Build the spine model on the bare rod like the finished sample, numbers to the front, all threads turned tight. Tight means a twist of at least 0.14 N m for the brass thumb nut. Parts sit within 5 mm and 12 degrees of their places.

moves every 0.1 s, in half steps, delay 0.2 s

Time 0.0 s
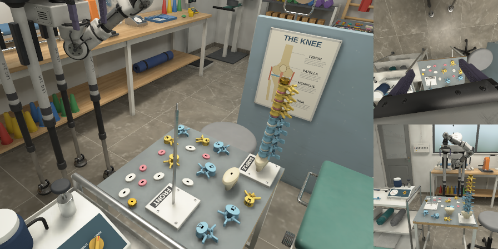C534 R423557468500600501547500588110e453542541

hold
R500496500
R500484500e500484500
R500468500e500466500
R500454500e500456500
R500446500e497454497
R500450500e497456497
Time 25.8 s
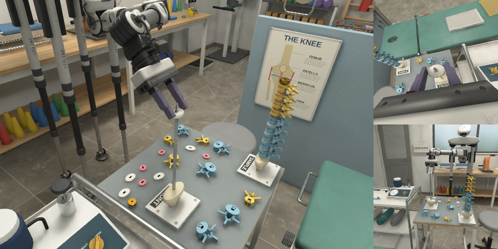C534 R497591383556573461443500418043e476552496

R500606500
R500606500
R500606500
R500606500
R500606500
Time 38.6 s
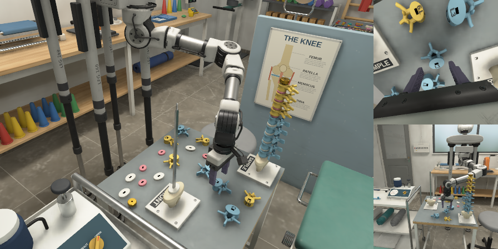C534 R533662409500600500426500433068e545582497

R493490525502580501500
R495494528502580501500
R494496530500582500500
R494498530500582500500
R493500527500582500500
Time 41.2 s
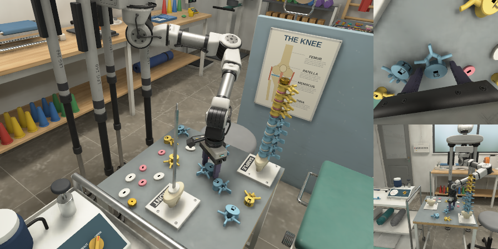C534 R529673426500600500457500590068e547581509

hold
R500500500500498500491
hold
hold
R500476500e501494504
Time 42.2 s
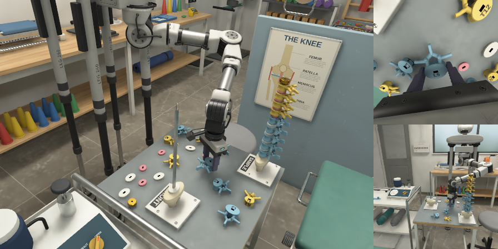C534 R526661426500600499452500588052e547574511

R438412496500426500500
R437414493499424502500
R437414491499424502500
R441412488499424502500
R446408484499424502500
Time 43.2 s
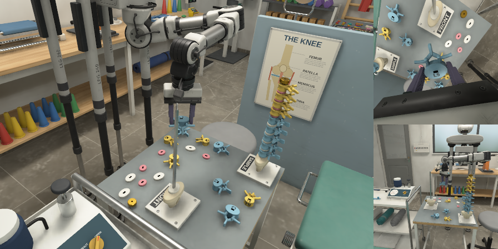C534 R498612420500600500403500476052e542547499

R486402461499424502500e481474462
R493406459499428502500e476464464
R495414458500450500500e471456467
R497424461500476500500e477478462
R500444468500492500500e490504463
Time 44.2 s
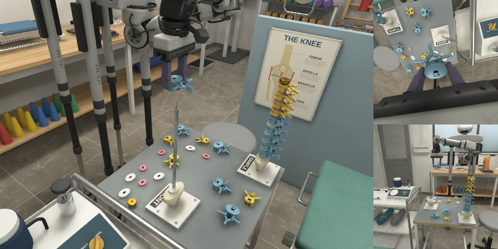C534 R494575404500600500443500418052e534535483

R507500468
R511498438
R511500425
R512502428
R510502446
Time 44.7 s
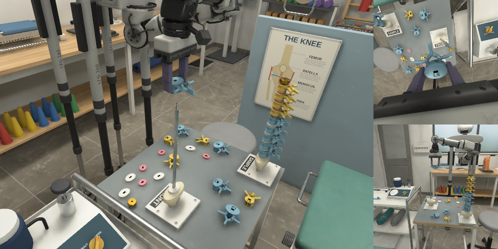C534 R495575395499600500443500418052e530536475

R505502468
R503506484
R502512494
R500516500
R499514502
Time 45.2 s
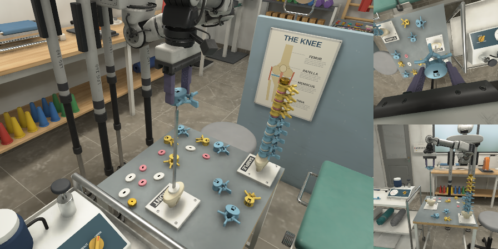C534 R497576385500600500443500418052e527537469

R499514502
hold
hold
R500508500
R500502500
R500494500
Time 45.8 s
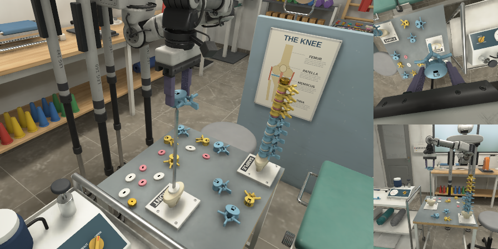C534 R497577385500600499443499418052e527537469

R500490500
R499490502
R498494506
R497496527
R493498552
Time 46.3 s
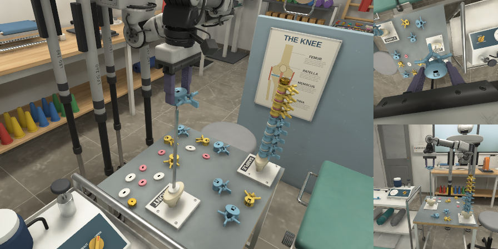C534 R497576386500600500443500418052e527536469

R489498568
R489500568
R489500556
R493500540
R497500522
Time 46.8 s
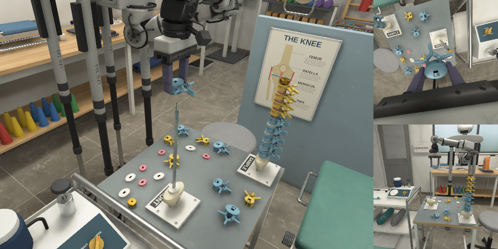C534 R494575401500600499443499418052e533535482

hold
hold
hold
R504498470
R510498440e482508447
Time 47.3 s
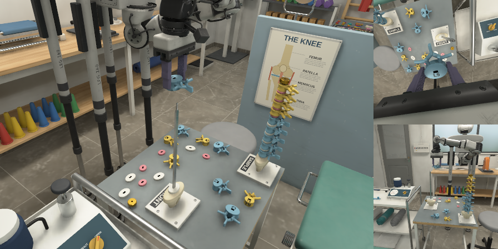C534 R494575404500600500443500418052e533535484

R511500424
R511502425
R508502446
R507502468
R505508485
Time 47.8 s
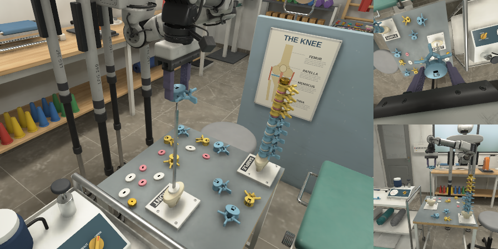C534 R496575387500600500443500418052e528536470

R502512494
R500514500
R499514502
hold
R500514500
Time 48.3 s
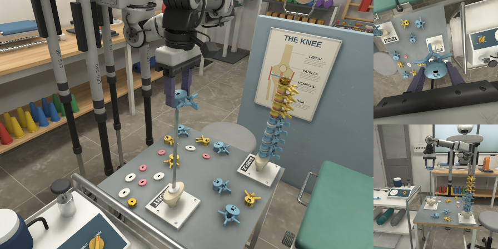C534 R497577385500600499443499418052e527537469

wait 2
R500508500
R500502500
R500494500
R500490500
R499488502
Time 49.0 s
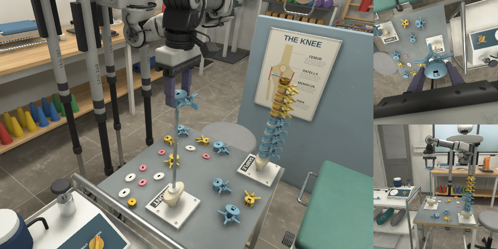C534 R497577385500600500443500418052e527537469

R498494506
R495498528
R493500552
R489498568
R489498568
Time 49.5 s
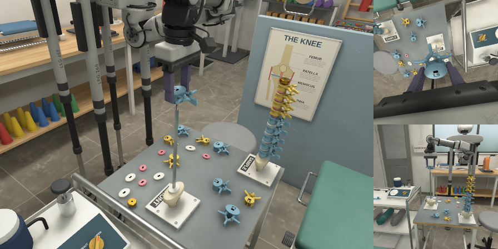C534 R496576391500600500443500418052e529536473

R491500556
R493500540
R497500522
hold
hold
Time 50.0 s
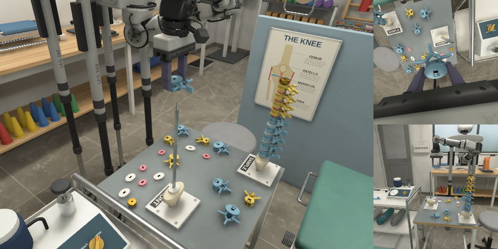C534 R494575404500600500443500418052e534535484

hold
R504498470
R508498439
R511500425
R510502427
R508502446
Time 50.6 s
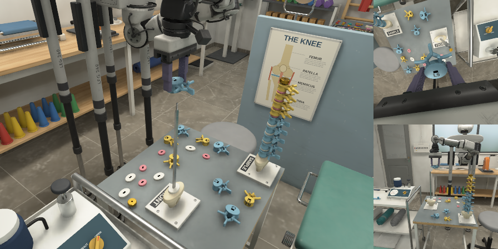C534 R495575395500600500443500418052e530535475

R505502466
hold
R501500496
hold
hold
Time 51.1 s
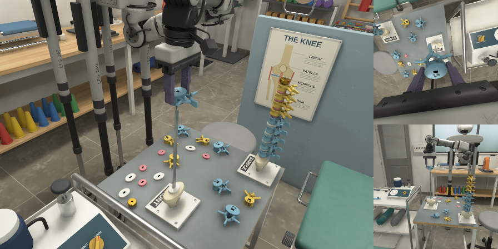C534 R496576385500600500443500418052e527536469

R500506500
R500512500
R500516500
R500514500
R500510500
hold
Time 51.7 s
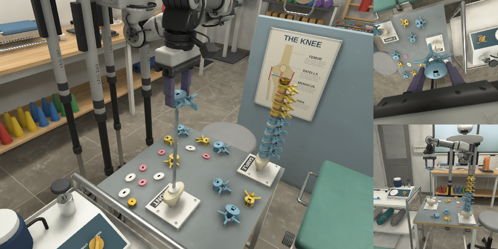C534 R496578385500600500443500418052e527537469

hold
hold
R500520500500500500507
R500542500499500497500e511524499
R501552498496500492500
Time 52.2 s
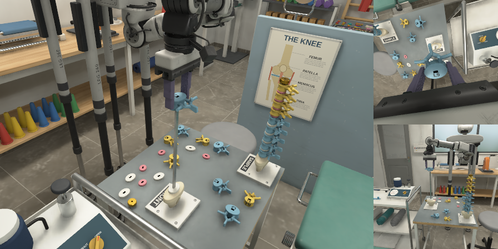C534 R496580385500600500443500418052e528538469

R503544499490500486500
R503528497484500480500
R503516497482500473500
R503510497481500470500e502492511
R503510497479500469500e504504506
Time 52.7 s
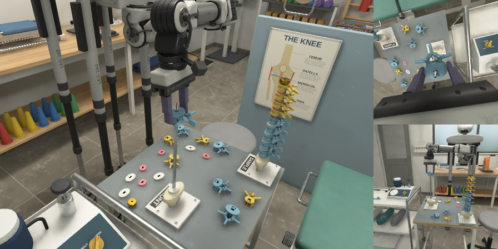C534 R497590385514598490443500418053e530539472

R503510497479500469500e503504503
R503508497481498470500e501504498
R503508497481500470500e502512494
R503510497479500469500e499504496
R503510497479500469500e494492494
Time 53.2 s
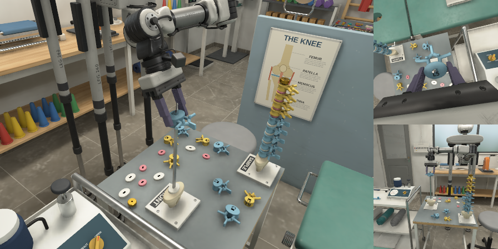C534 R497592385541587472443500418053e530540472

R503516497482500473500
R503550499489500482500
R503588499
R503606499
R503606499
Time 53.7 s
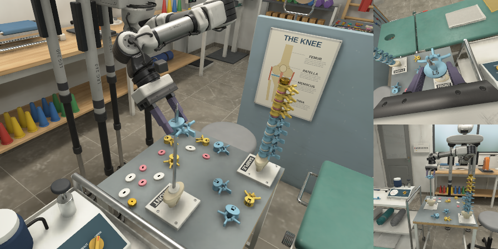C534 R497602384556573461443500418053e529542469

R503606499
R503608499e499550478
R503606499e493542477
R503602499e495544479
R503592499e494546481
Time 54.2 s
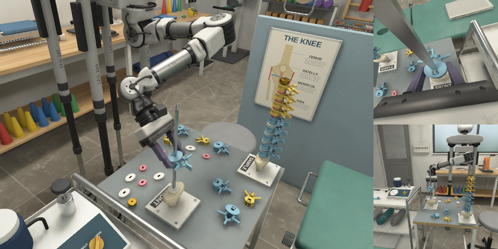C534 R497630384556573461443500418053e529556463

R503578499
R503558499
R503540499500500500513
R503520499
R503506499
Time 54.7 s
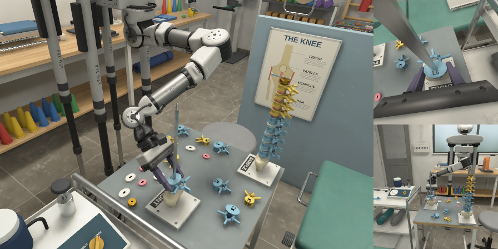C534 R497649384556573461443500418052e528566459

hold
hold
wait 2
R483494511
R466490524500500500495
R450488540500502500500
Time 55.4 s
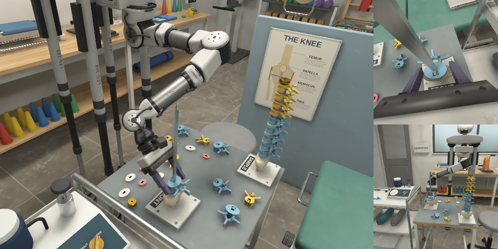C534 R497650385556573461443500418065e528567459

R446490553500508500500e497492497
R454506567500514500500e504494506
R467522577500518500500e515500518
R478536581500520500500
R484542577500522500500
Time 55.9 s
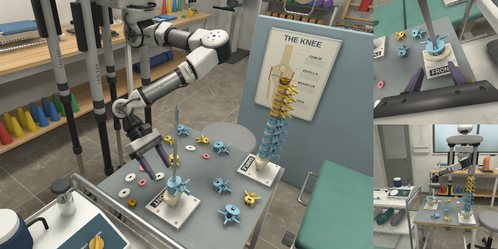C534 R485650401552573456436500423060e529566460

R489548562502520501500
R495550545502516501500
R503544522501512498500
R506534506e503510499
R504520499500502500500
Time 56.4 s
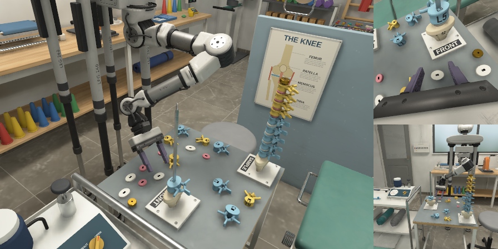C534 R483661415544573448424500435060e532571464

hold
hold
hold
R497522501
R497542501
R497544501
